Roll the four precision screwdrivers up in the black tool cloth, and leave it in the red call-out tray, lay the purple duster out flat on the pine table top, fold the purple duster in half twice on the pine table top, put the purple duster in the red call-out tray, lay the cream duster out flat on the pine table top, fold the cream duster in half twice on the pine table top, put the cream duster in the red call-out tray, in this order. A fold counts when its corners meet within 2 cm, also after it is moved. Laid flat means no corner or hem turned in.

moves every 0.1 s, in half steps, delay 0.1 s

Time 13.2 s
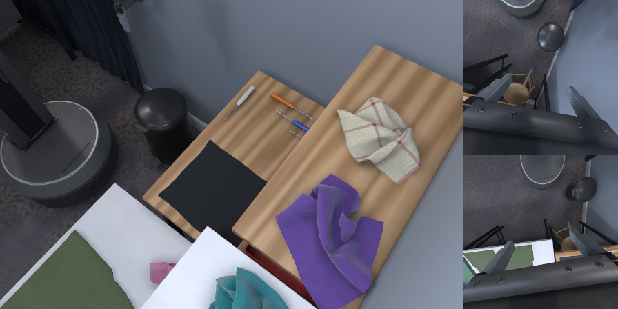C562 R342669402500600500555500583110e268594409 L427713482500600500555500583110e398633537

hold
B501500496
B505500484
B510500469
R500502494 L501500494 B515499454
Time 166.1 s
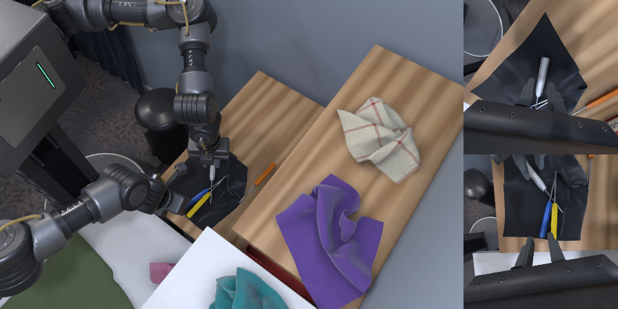C562 R459751347519594528588496452027e401664290 L480759378500600501600500491026e475667434

L500518498
L502518500498498500497
L500520500500498498497
L500518498
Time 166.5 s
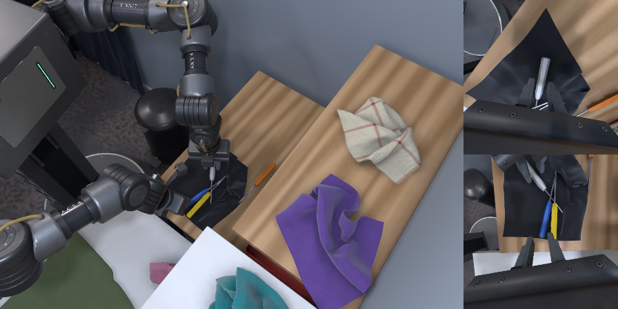C562 R459751347519594528588496452027e401664290 L480763378500600500600500492026e475669434

L499510498
L500504500
hold
hold
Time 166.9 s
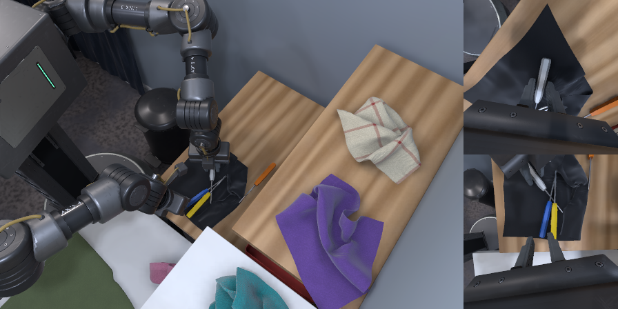C562 R459751347519594528588496452027e401664290 L480765378501600500600499493023e475671433

hold
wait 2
L500498500500500500496
hold
L500500500500500500496
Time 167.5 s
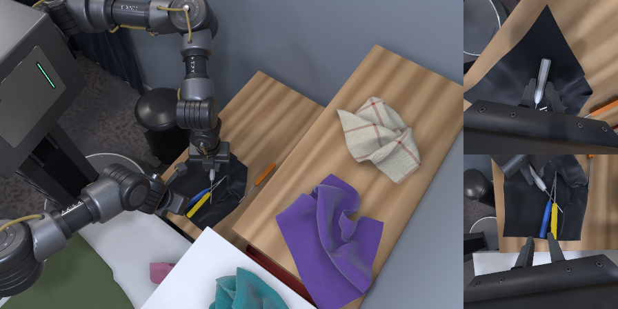C562 R459751347519594528588496452027e401664290 L480765378501600500600499493019e475671434

L498500500500500500496
L498500500500500500496
hold
L500500500500500500496
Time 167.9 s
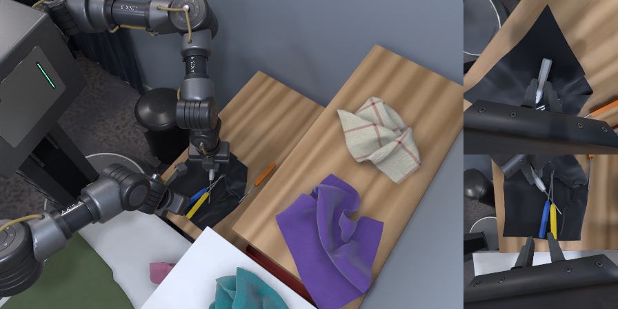C562 R459751347519594528588496452027e401664290 L480765378501600500600499493015e475671433

hold
hold
L501498511
L501498521
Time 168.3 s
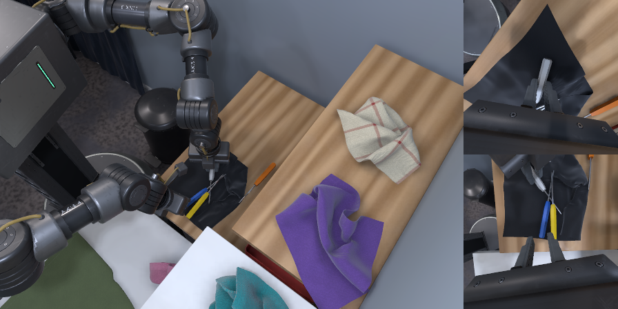C562 R459751347519594528588496452027e401664290 L480765378501600500600499493015e475671434

L501498527
L501498527500500502500
L502496525
L502496525
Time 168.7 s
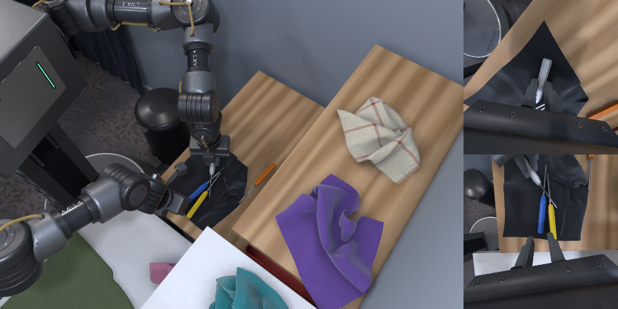C562 R459751347519594528588496452027e401664290 L480765383500600500600500493015e476671438

L500498525
L501498527
L501498527e504494526
L504498526e502490523
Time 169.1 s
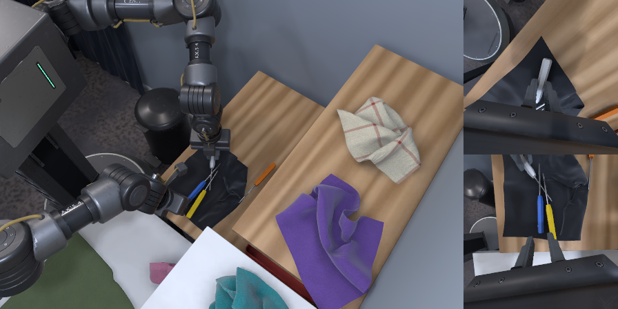C562 R459751347519594528588496452027e401664290 L481764389500600500600500493015e478670445

L500498523
L499498518500502500500
L498496510500514500500
L496494499500526500500
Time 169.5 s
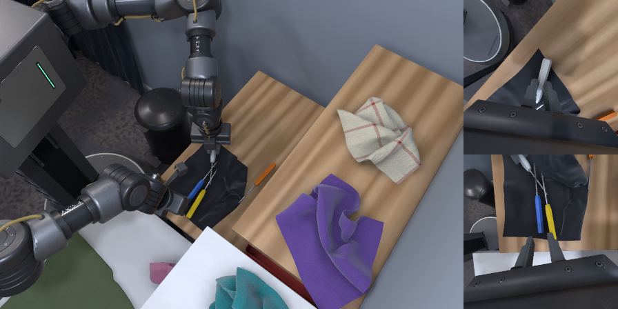C562 R459751347519594528588496452027e401664290 L481764393500600500600500491015e478669448

L494492490500534500500
L493492486500536500500
L493492486500536500500
L493492486500536500500
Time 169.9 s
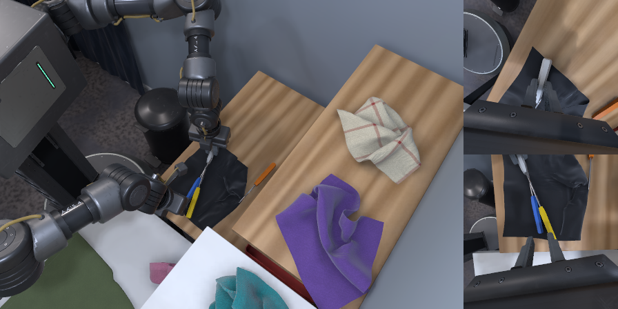C562 R459751347519594528588496452027e401664290 L480763391500600500594500465015e477667446

L494494484500534500500
L492496482500534500500
L491500477498530500500
L492504473498526500500
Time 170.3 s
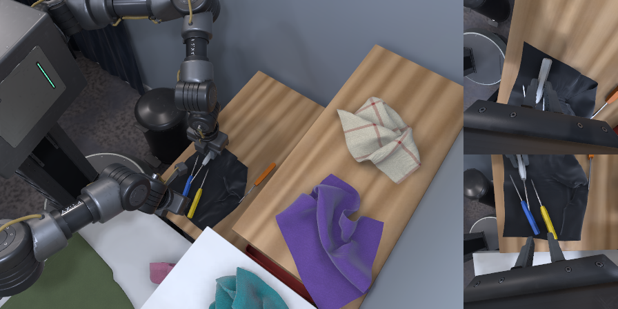C562 R459751347519594528588496452027e401664290 L478762387500600500583500444015e476666442

L492508473500522500500e493498469
L492508473500520500500e492498467
L493508480500512500500
L495510488
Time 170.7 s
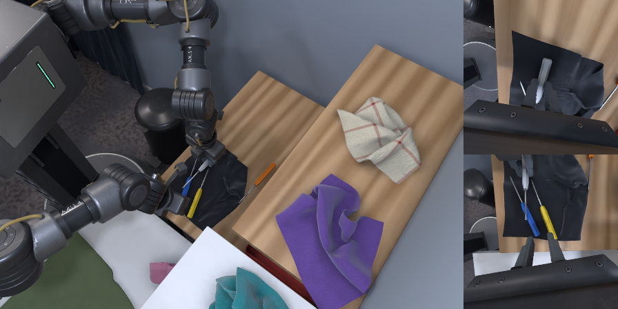C562 R459751347519594528588496452027e402664290 L477763382499600499575500434015e475666438

L497510495
L499510498500500498500
hold
hold
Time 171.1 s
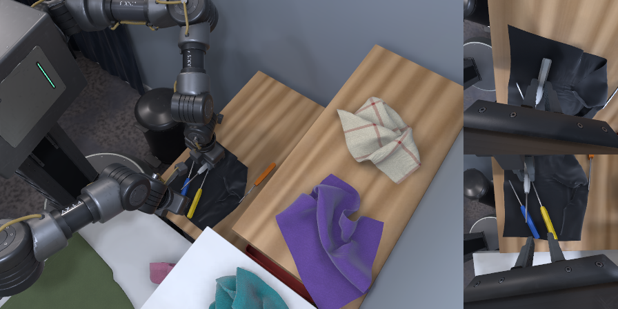C562 R459751347519594528588496452027e401664290 L476764381500600499575499433015e475667436

hold
hold
L500504500500500500510
L500504500500500500509
hold
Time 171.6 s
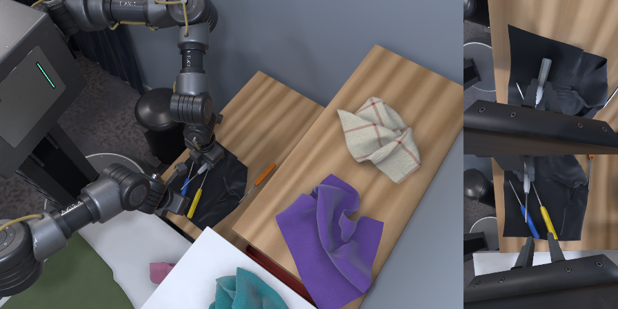C562 R459751347519594528588496452027e401664290 L476764381500600499574499433015e475667436

hold
hold
hold
hold
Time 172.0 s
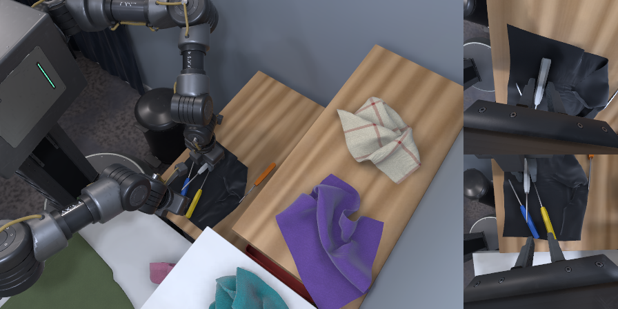C562 R459751347519594528588496452027e401664290 L476765381500600499574500433024e475667436

hold
R506502501499506504506 L503482503
R512506503496512507511 L507466506502500500500
R514506503494516507500 L511458507
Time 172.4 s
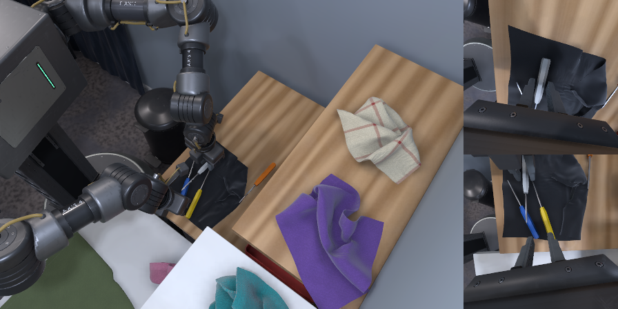C562 R460752347518595526586498449038e403664292 L477762381500600500574500433024e475665437

R514506503494516507504 L517464506
R514506501494516507500 L532474502499500498500
R514508501494516509505 L546484499497500495500
R514508501494516509500 L556490498495498495500
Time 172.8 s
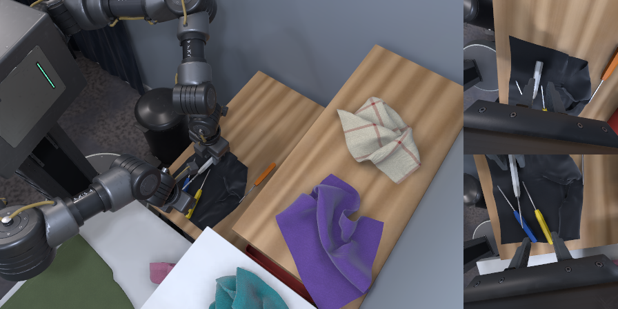C562 R463753348516597521581499441047e406664296 L482756382501600499574499433024e474662438

R516508504494514509505 L563494497495498495500
R514508501494514509500 L565494498496498493500
R512506503494514507500 L563496497496498493500
R508504502497510503500 L563494495494498492500e499498496
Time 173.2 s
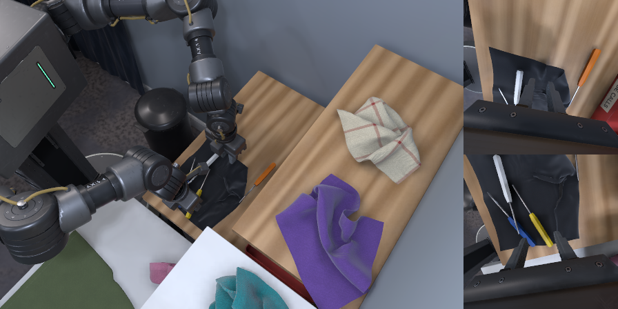C562 R466755348511598515574502433052e409665303 L494755381505600496575494434024e475662439

L563496495493498494500
L565494496496498493500
L559496496496498493500
L538496497
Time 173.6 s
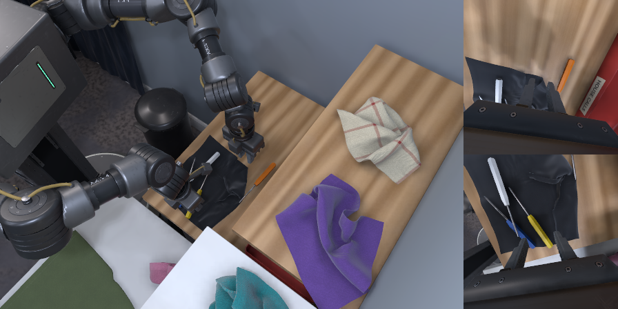C562 R466755348511598514572502430052e411665305 L507754381509599493576488436024e475663438

hold
R500498500
hold
hold
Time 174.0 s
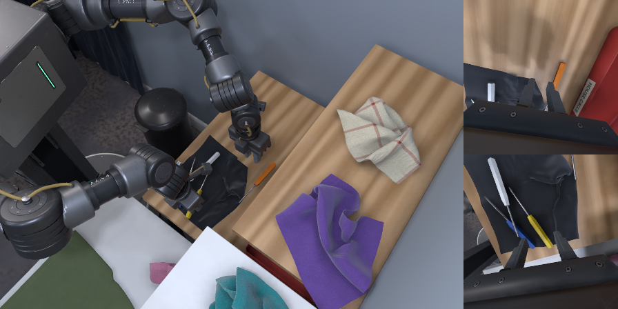C562 R466755348511598514572502430052e411665305 L511754380511599492576487436024e475663437

R489504501495488503493
R481508503490474506500
R476508506488466505500
R476508506488466505493
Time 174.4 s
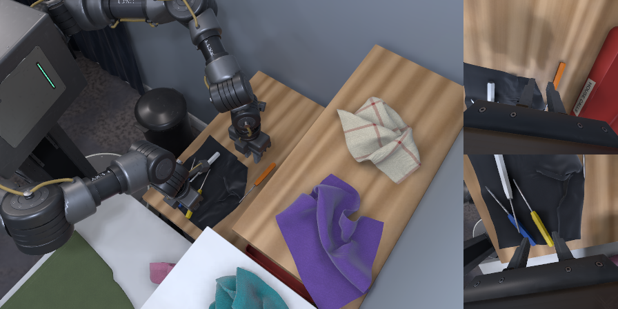C562 R463756349507599510581501441045e412664308 L511754380511599492576486436024e475663437

R474508506488466505500
R476508504488468505493
R479508503488468505500
R481510503488470505494
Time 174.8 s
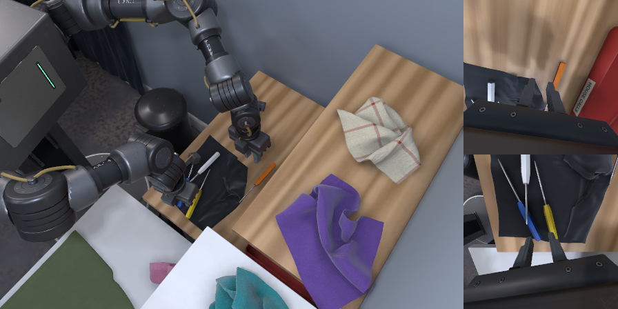C562 R459758350501600503592500462031e413662314 L511754380511599492576486436024e475663437

R485514502493480504500
R489518501
R496520501500498500500
R498520500
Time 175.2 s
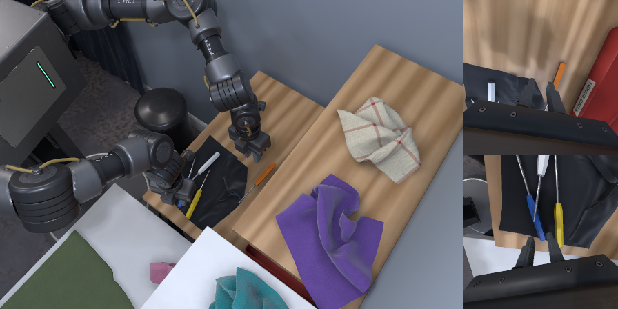C562 R456761350499600500596500471025e414662316 L511754380511599492576486436024e475663437

R500520500
R500520502
hold
R500504500
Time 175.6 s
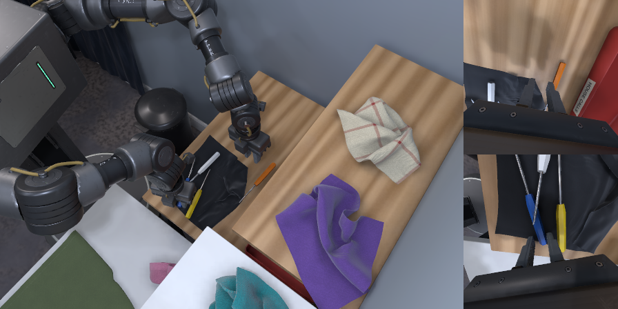C562 R456765351500600500596500471025e415665316 L511754380511599492576486436024e475663437

hold
hold
R500500500500500500493
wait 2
R500500500500500500493
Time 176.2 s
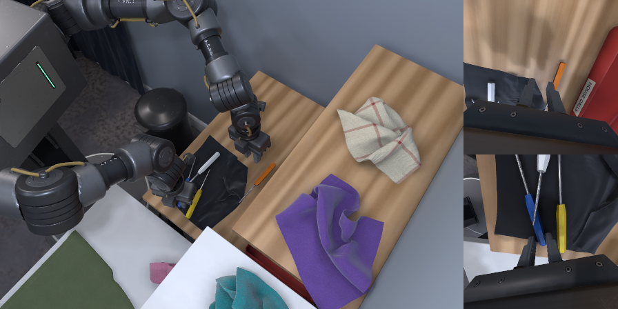C562 R456765350500600500596500471018e415665316 L511754380511599492576486436024e475663437

hold
R498498500500500500494
hold
R500500500
hold
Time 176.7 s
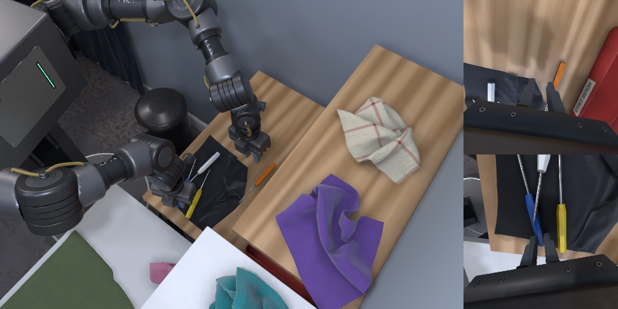C562 R456765350500600500596500471015e415665316 L511754380511599492576486436024e475663437

hold
hold
R495498503500506500500
R490498506500512500500
R487498509500516500500
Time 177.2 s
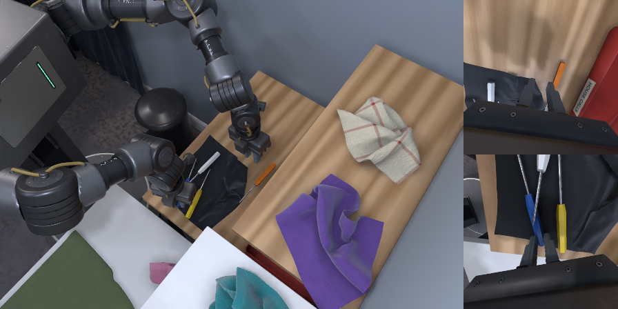C562 R456765351500600500595500468015e415666315 L511754380511599492576486436024e475663437

R487500509500516500500
R489500510500514500500
R489498510500514500500
R489498510500514498500
